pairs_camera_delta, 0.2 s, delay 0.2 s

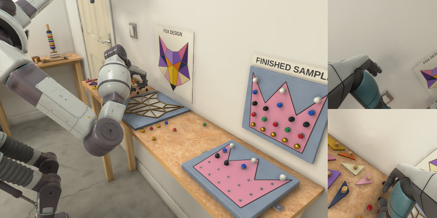R -143 -101 1276, 3 89 45, 79 -30 53, 7, tips 24 39 133, 26 78 136, 8 54 93. L -284 -560 1114, 33 73 59, -82 53 -20, 119, tips 22 14 152, 30 -130 154, 6 -130 154. Base. Camera 1346, -3 -89 -46

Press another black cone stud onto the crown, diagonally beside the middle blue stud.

R: position x=+0 y=+16 z=+8 grip=-6 thumb thumb_x=+0 thumb_y=+6 thumb_z=+0 index index_x=+0 index_y=-5 index_z=+0 middle middle_x=+0 middle_y=+0 middle_z=+0 | L: position x=+0 y=+0 z=+0 | base forward=+0 left=+0 turn_left=+0.0
